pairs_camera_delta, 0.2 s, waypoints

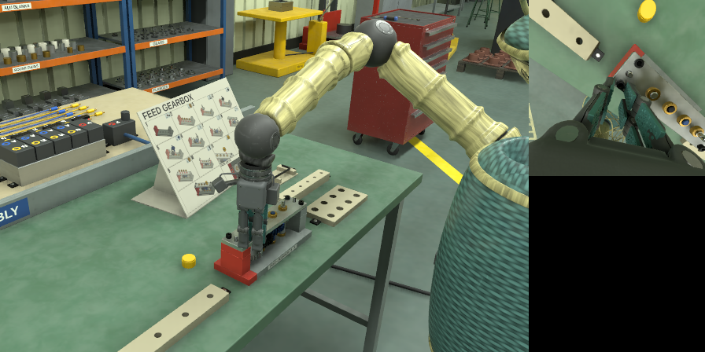R -25 130 1096, -5 90 44, 23 -42 88, 19. Base. Camera 1527, 4 -90 -44

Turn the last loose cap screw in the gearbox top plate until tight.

position x=+0 y=-3 z=+7 rotation rx=+1.1 ry=-21.0 rz=-10.4 grip=-1 | base forward=+0 left=+0 turn_left=+0.0
